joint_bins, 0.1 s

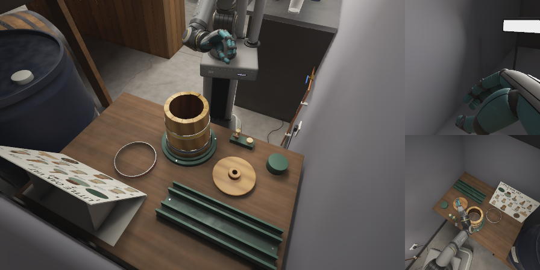R joints 8 11 -9 119 -47 -78 31, 555 32 1221, 83 48 -27, 17 25 95, 19, tips 13 24 105, 20 55 106, 6 55 105. Torso joints 575. Base. Camera 1113 24 1557, -62 -7 -78, -13 99 2

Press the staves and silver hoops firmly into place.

139 129 125 121 105 128 143 61 128 128 128 128 128 128 128 128 128 128 128 128 128
